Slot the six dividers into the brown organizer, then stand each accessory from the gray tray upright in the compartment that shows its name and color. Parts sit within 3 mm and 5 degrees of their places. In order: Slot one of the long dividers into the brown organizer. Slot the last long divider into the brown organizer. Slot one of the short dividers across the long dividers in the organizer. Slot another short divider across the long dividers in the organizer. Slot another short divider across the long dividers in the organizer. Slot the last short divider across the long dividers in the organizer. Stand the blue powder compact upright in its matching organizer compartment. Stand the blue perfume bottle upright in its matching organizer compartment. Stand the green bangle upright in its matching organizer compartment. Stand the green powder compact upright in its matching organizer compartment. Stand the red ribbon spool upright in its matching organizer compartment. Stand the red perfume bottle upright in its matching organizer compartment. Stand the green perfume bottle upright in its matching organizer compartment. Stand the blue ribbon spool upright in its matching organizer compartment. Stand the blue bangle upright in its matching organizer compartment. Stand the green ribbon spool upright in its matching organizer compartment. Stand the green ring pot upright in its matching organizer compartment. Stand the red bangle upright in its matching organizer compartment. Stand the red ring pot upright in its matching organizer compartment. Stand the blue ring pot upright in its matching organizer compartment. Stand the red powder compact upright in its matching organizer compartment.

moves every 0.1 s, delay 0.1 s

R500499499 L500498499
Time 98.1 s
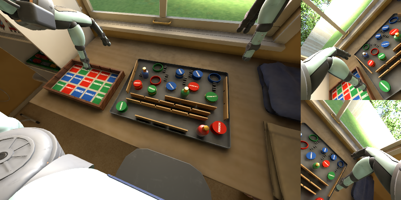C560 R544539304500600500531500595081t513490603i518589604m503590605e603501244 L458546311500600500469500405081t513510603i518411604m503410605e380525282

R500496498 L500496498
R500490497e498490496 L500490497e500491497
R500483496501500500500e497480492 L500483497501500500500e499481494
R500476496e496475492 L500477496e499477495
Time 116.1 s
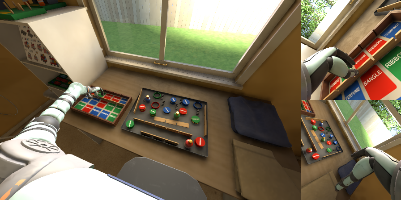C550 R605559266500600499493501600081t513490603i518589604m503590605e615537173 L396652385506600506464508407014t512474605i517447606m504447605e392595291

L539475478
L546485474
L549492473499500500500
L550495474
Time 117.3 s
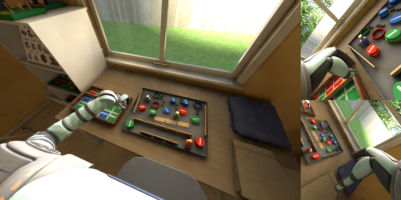C550 R605559266500600499493501600081t513490603i518589604m503590605e615537174 L460642351503600504467505406014t512474605i517447606m504447605e394607280

L548499474499500500500
L548498473498499501500
L548498473
L548500474499499501500
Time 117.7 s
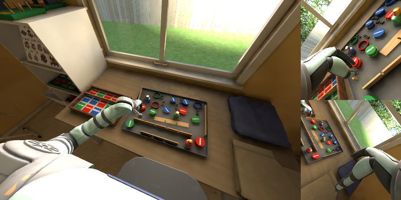C550 R605559266500600499493501600081t513490603i518589604m503590605e615537174 L481642340502600502468503405014t512474605i517447606m504447606e410617282

L548502474
L548504474499499501500
L544508475
L539512478499500500500
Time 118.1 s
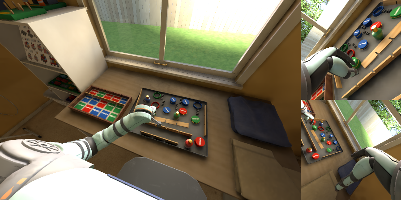C550 R605559266500600499493501600081t513490603i518589604m503590605e615537174 L502645329500600501470501405014t512474605i517447606m504447606e429625279

L528518484499500500500
L516520490e508501499
L506512495
hold
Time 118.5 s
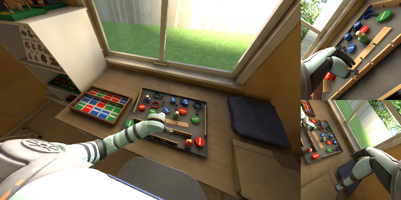C550 R605559266500600499493500600081t513490603i518589604m503590605e615537174 L511652325499600500470500405014t512474605i517447606m504447605e435626278

hold
hold
hold
hold
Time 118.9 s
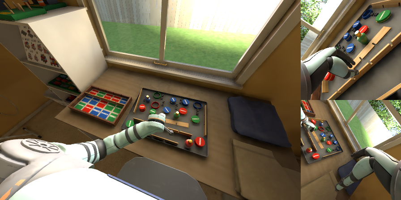C550 R605560266500600499493500600081t513490603i518589604m503590605e615537174 L511652324500600500470500405014t512474605i517447606m504447605e435626278

L498499500
hold
hold
L499499500
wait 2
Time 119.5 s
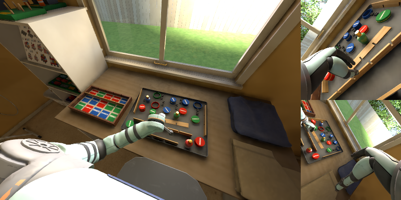C550 R605560266500600499493500600081t513490603i518589604m503590605e615537174 L511653325500600500470500405014t512474605i517447606m504447606e435626278

L499506500
L499514500
L499517500
L499517499
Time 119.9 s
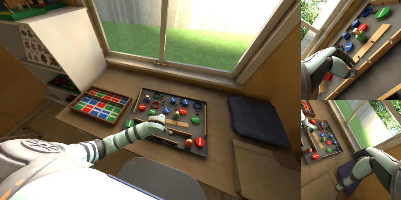C550 R605559266500600499493500600081t513490603i518589604m503590605e615537174 L511658325500600500470500405014t512474605i517447606m504447606e434626278

L499514500
L499510500
L499505499
L499502499
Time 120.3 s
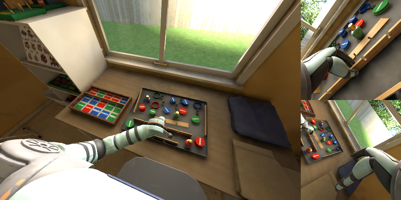C550 R605560266500600499493500600081t513490603i518589604m503590605e615537174 L511663325500600500470500405014t512474605i517447606m504447606e433626278

hold
hold
Lt500495500i500504500m500503500
Lt500493500i500507500m500505500
Lm500506500
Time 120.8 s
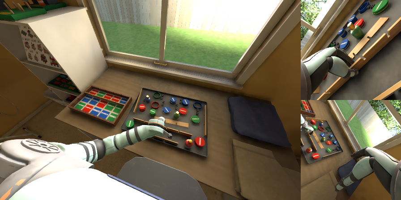C550 R605560266500600499493500600081t513490603i518589604m503590605e615537174 L511663325500600500470500405011t512472605i517449606m504449606e433626278

Lt500494500i500507500m500506500
Lt500494499i500506499m500506499
L499497500t500497499i500503499m500501499
L499493500t501491497i500505498m500501499
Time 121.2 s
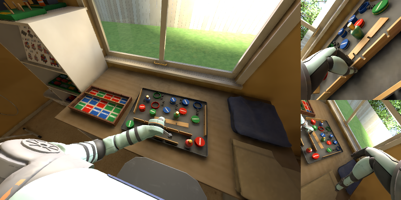C550 R605560266500600499493500600081t513490603i518589604m503590605e615537174 L511663325500600500470500405002t512469606i518455606m504454606e433626278

L499482500t502486495i499508497m500503498e501499502
L499470499t502484494i499510496m500505498e504500502
L499458499m500505497e510501500
L496452500i499511495m500506497e514502498
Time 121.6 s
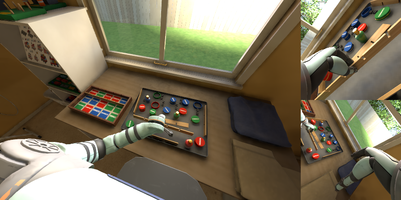C550 R605559266500600499493501600081t513490603i518589604m503590605e615537174 L511651325500600500470500405000t512467605i517455606m504454605e435626279

L485457504e505501499
L472466509e492499500
L460479514e477497500
L451489517e464494501
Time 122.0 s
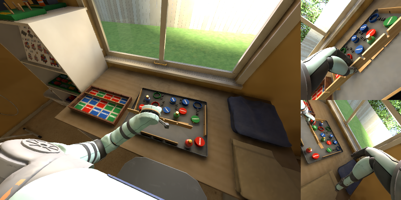C550 R605560266500600500493500600081t513490603i518589604m503590605e614537174 L503637328500600500469500405000t512467605i517455606m503454605e435626278

L448495517e457491500
L448497517500500500500
L449498518
L449499518500500499500
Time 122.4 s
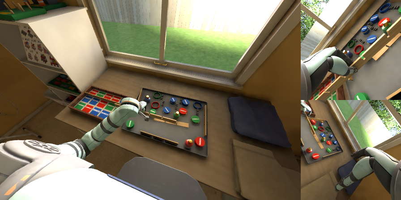C550 R605560266500600499493500600081t513490603i518589604m503590605e615537174 L481636335501600500469500405000t512467605i517455606m503454605e418622278

L448499517
L448499517500500500500
L449499517500501500500
L449499517
